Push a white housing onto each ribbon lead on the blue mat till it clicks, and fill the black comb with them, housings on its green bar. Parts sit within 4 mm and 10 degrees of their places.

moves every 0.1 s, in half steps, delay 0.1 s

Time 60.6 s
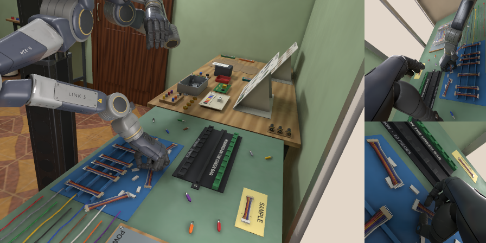C525 R491622411501600500600499499008t517530607i518561608m506545563r490543556l478542551e408547361 L477542486506597475476526594096t515512623i521394624m504394625r487393622l472396602e490546582

Rm500498507r500500505l500499504
Rm500500506r500499503l500499503
R499498501m500501505r500500502l500500502
R499496501
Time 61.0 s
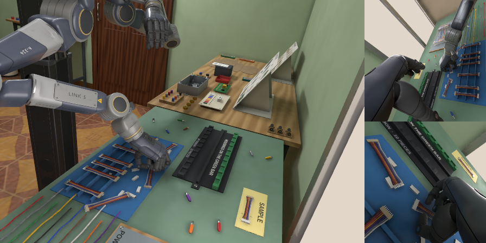C525 R491622411501600500600499499010t518529606i517565608m506543571r491541561l478540555e408547361 L477542487506597475476526594096t515512623i521394624m504394625r487393622l472396602e490546582

R499488501r500500502l500500502
R497480500r500500502
R497466500l500500502
R499456501r499500502
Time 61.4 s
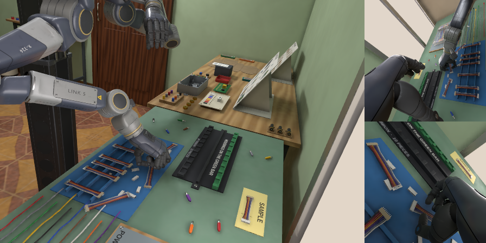C525 R491618411501600500600499499010t518529606i517565608m506544574r491541564l478540557e408545361 L477542486506597475476526594096t515512623i521394624m504394625r487393622l472396602e490546582

R499452501
R499454501l501500501
R499472501r500499501
hold
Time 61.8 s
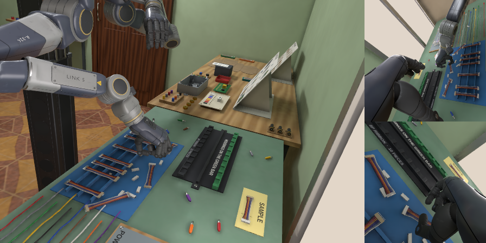C525 R491609411501600500600499499010t518529606i517565608m506544574r490541565l478540559e409539358 L477542487506597475476526594096t515512623i521394624m504394625r487393622l472396602e490546582

hold
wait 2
R509514511500512500500t500502499i500498499
R520528523500526500500t500506497i501494497m500500498r500501498l500500499
R523534528500530500500t500502499i500497499m500500501r500501500l500499500
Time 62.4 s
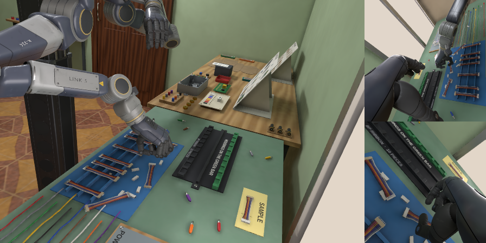C525 R493611413501600500600499492009t518530606i518564607m506544574r490540566l479540559e410542359 L477542486506597475476526594096t515512623i521394624m504394625r487393622l472396602e490546582

R523532526500528500500t501506498i501494498m500500498r500500498l500500498
R512520516499516499500t500499501i500500501m500500501r500500501l500500501
R502506507499506499500t501504499i501496499m500500498r500500498l501500499
Rt499496502i499503502m500500502r500500501l501500501
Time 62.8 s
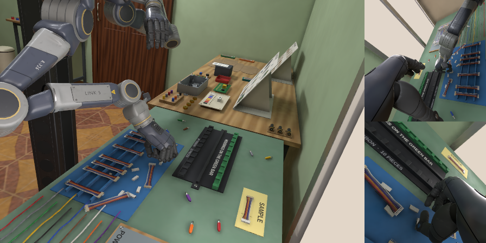C525 R497616417501600499597499476002t518534605i518560606m506543573r490540565l478539559e416560366 L477542487506597475476526594096t515512623i521394624m504394625r487393622l472396602e490546582

Rr500500501
R499500501l500500501
R502508513500496500500
R504518525500494500500
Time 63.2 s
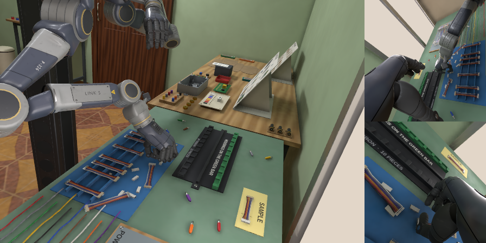C525 R497617418501600499597499476007t517531606i518562608m506543574r490540566l479539559e416560366 L477542487506597475476526594096t515512623i521394624m504394625r487393622l472396602e490546582

R502520518
R499518507500498500500
R499514501
R497508500
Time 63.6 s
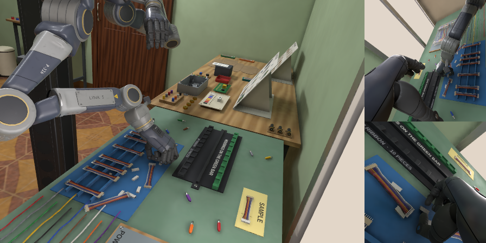C525 R498621421501600500598499479007t517531606i518562608m506543574r490540566l479539559e418563367 L477542487506597475476526594096t515512623i521394624m504394625r487393622l472396602e490546582

R497504500
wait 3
Ri500501500
Rt500505500i500495500
hold
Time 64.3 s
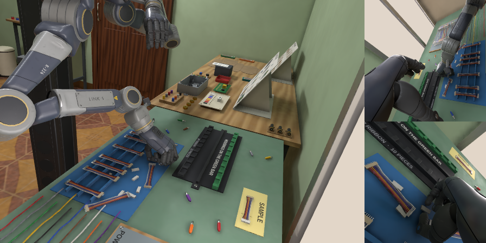C525 R498622421501600500598499479007t517531606i518562608m506543574r490540566l479539559e418563368 L477542487506597475476526594096t515512623i521394624m504394625r487393622l472396602e490546582

hold
Ri500495500
Rt500501500i500495500
Rt500501500
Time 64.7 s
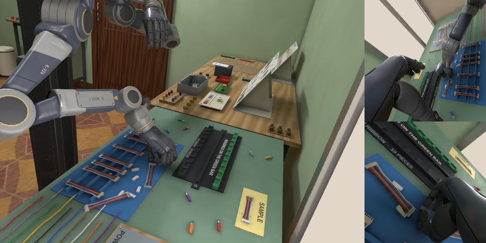C525 R498622421501600500598499479000t517536606i518557608m506543574r490540566l479539559e418563368 L477542487506597475476526594096t515512623i521394624m504394625r487393622l472396602e490546582

Rt500498500i500499500
Rt501500499i501498499m500500498r500500499l500500499
Rm500500497r500500497l500500498
Rt500502499i500497499m500500497l501500497
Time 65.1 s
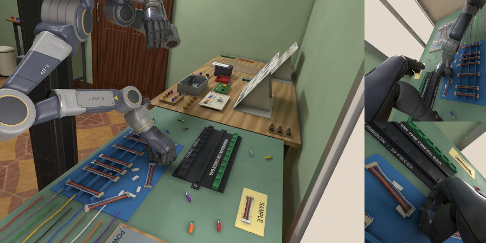C525 R498622421501600500598499479000t518535606i519555608m506543573r490540565l478539558e418563368 L477542487506597475476526594096t515512623i521394624m504394625r487393622l472396602e490546582

Rm500500497r500500497
R499496501m500500497r500501498l500501498
R500490500r500501498e507494495
R499484499e507492493
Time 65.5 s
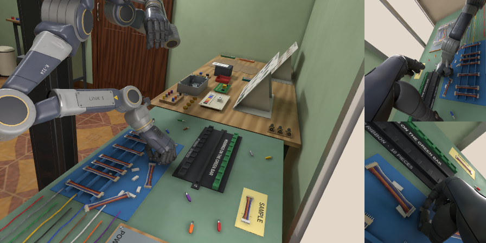C525 R498621421501600500598499479000t517536606i519554608m507544569r490541562l479540556e418563368 L477542487506597475476526594096t515512623i521394624m504394625r487393622l472396602e490546582

R497482500t501503499
hold
hold
hold
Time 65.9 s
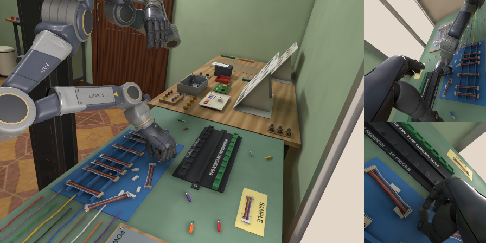C525 R498619421501600500598499479000t517536606i519554608m507543569r490541561l478540555e419562367 L477542487506597475476526594096t515512623i521394624m504394625r487393622l472396602e490546582

R500490500i501497498m500500499l501500499
R501480499t501505498i501496497m500501498r500501498l501500498
R510466485500502500500i501495497m500500497r500500497
R524460467500504500500t500505498m500500497r500501497l500501498
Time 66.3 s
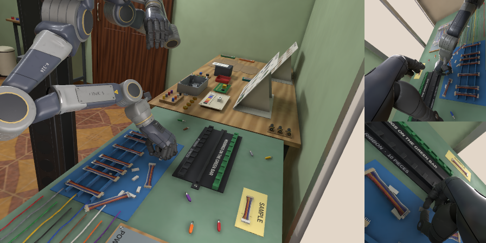C525 R498616420501600500598499479000t518536606i519554608m507544567r490542560l479540554e419562366 L477542487506597475476526594096t515512623i521394624m504394625r487393622l472396602e490546582

R539474447500510500500m500500497r500501497l500501498
R550490429500518500500
R555498420500528500500e518498498
R555500417499542499500i501496498m500501499r499501499l500501499e527512505
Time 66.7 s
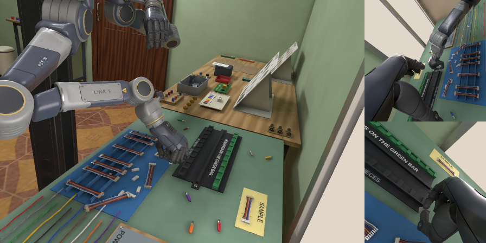C525 R509611405501600500594499466000t517536607i519554608m507544564r490542557l478541552e422558364 L477542486506597475476526594096t515512623i521394624m504394625r487393622l472396602e490546582

R542500422499564499500e538536520
R525498436499580499500e548548530
R502498456499586499500e552552538
R486500474499588499500e553550542
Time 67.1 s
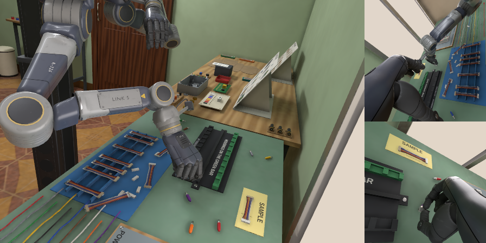C525 R516611391501600499568499427000t517536607i519554608m507545563r489543556l478542551e429564368 L477542486506597475476526594096t515512623i521394624m504394625r487393622l472396602e490546582

R472500489497590500500e554548548
R464500498499586501500e550542550
R468504503499570501500e540520530
R475510507499550501500e550462477
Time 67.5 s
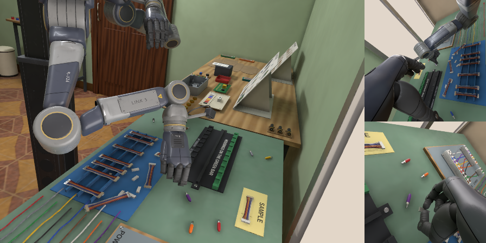C525 R509612389500600499505499400000t517536607i519554608m507545563r489543556l478542551e441575378 L477542487506597475476526594096t515512623i521394624m504394625r487393622l472396602e490546582

R479512505497542500500e560418444
R479516503499542501500e555422456
R478526504500542500500e539458484
R481532507500536500500e523488501
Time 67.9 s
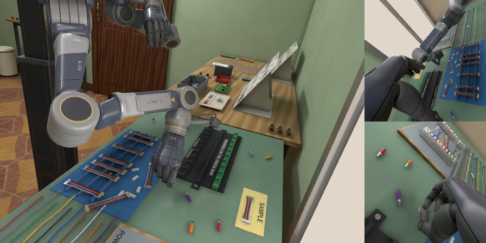C525 R505616390500600498473498404000t517536607i519554608m507545563r489543556l478542551e452562370 L477542486506597475476526594096t515512623i521394624m504394625r487393622l472396602e490546582

R488526505500520500500e512500505
R494518500
R497516500501500501500
R499514501
